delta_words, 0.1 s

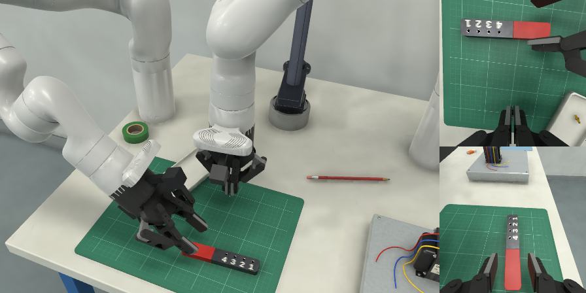R -51 563 423, 71 67 -23, -31 0 -95, 42. L 20 547 524, 0 100 0, -97 0 26, 3. Camera 619, 0 66 75, 100 0 0

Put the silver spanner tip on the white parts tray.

R left 18 up 28 away 6 tipaway 0 L left 23 down 2 away 40 tipaway 0 close 3
